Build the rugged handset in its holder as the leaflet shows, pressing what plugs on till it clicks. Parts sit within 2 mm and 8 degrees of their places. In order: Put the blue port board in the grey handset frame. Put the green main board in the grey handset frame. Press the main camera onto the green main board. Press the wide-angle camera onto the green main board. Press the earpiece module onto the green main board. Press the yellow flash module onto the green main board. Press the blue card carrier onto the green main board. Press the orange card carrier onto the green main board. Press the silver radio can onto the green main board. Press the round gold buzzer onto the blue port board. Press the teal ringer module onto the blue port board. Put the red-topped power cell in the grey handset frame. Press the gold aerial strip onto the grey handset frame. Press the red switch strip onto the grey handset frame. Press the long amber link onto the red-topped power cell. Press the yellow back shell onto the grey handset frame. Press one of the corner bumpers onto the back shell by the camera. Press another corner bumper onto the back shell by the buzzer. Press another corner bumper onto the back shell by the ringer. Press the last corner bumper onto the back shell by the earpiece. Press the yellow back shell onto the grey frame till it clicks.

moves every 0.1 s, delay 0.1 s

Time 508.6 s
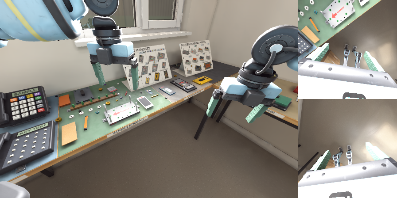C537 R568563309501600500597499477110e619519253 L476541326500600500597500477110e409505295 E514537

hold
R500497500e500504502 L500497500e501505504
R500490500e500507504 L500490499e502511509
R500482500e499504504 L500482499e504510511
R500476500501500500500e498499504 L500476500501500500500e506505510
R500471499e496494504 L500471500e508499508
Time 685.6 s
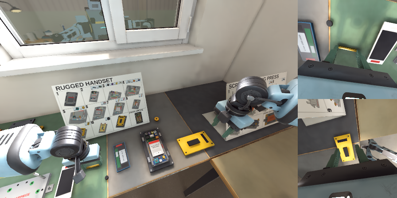C541 R579600313500600500531500405048e638538263 L441628288500600500403500475055e372559257 E497541

L499484500
L500476500500499500500
L503471501500496500500e500486504
L516467504499484500500e509487517
L531467507499471500500e520491530
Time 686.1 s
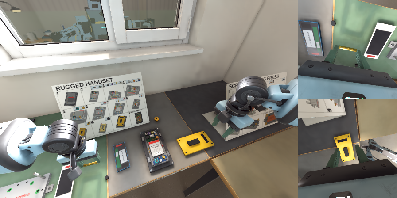C541 R579600313500600500531500405048e638538263 L441619289501600501404501472055e371555257 E497541

L544477511499463500500
L552489513499460500500
L557497513500459500500
L558499513500459500500
L557500513500460500500e553506533
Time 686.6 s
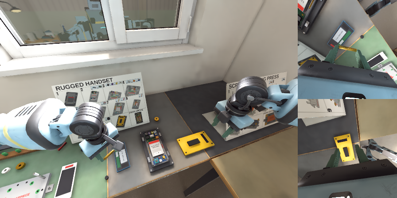C541 R579600313500600500531500405048e638538263 L465608294500600500441500419055e390555277 E497541

L557501513500460500500e554504528
L555502513500460500500
L552505512500462499500
L538515509501469499500
L522524505501477500500
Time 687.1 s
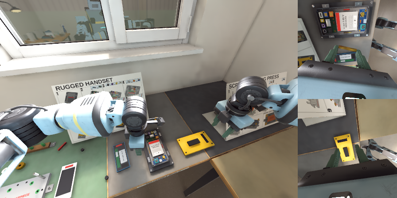C541 R579600313500600500531500405048e638538263 L494609302500600500510500401055e419559291 E497541

L509525503500487500500
L502521501
L500511500
L499504499
hold
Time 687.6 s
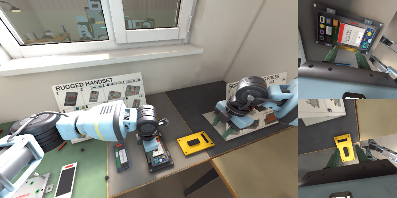C541 R579600313500600500531500405048e638538263 L501620303500600500532500405055e425565291 E497541

hold
hold
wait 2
L501503501
L501507501
L501507500
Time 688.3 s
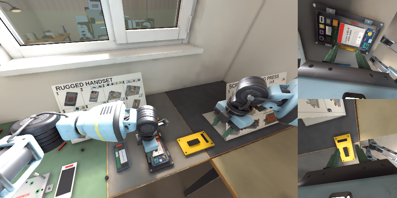C541 R579600313500600500531500405048e638538263 L501621303500600500531500405055e425566291 E497541

L501505500
L500504500
L500504500
L500505500
L500507500
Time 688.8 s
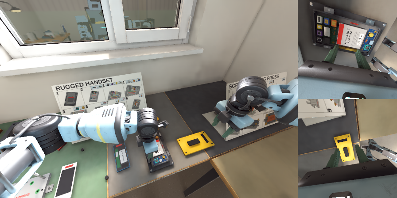C541 R579600313500600500531500405048e638538263 L501623303500600500531500405055e425567291 E497541

L500511500
L500515500
hold
L499514500
hold
hold
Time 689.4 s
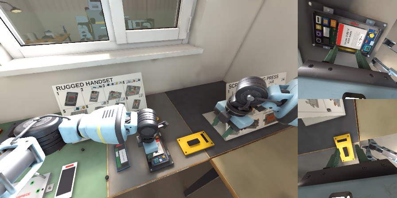C541 R579600314500600500531500405048e638538264 L501624304500600500531500405055e425568291 E497541

hold
L499508500
L499503500
L500501500e500496501
L500499500500499500500
L500498501
hold
